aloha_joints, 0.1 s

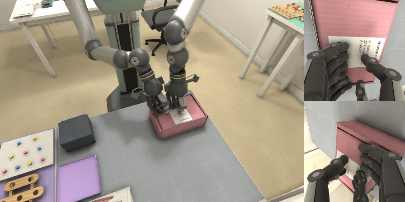R joints 31 -6 -25 84 -27 -76 -150, 682 57 93, 55 25 -80, -72 -35 -60, 21, tips 0 -21 145, 23 16 146, 0 18 147, -23 18 147. L joints 100 15 -120 71 -61 6 -26, 680 124 90, 22 2 -98, 97 9 22, 23, tips 0 22 145, 23 -19 147, 0 -18 147, -23 -19 147. Torso joints 733. Base. Camera 1101 -86 686, -62 14 -77, 25 97 -2
[1.737, 0.254, -2.089, 1.234, -1.064, 0.110, -0.457, 0.18, 0.000, 0.022, 0.145, 0.023, -0.019, 0.147, 0.000, -0.018, 0.147, -0.023, -0.019, 0.147, 0.544, -0.106, -0.434, 1.468, -0.471, -1.327, -2.625, 0.17, 0.000, -0.021, 0.145, 0.023, 0.016, 0.146, 0.000, 0.018, 0.147, -0.023, 0.018, 0.147, 0.733, 0.000, 0.000, 0.000]

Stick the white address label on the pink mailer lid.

[1.765, 0.294, -2.088, 1.348, -1.072, 0.088, -0.399, 0.26, 0.000, 0.022, 0.145, 0.023, -0.030, 0.149, 0.000, -0.028, 0.149, -0.023, -0.026, 0.149, 0.561, -0.111, -0.417, 1.454, -0.497, -1.327, -2.609, 0.22, 0.000, -0.024, 0.145, 0.023, 0.027, 0.147, 0.000, 0.024, 0.147, -0.023, 0.025, 0.147, 0.733, 0.000, 0.000, 0.000]
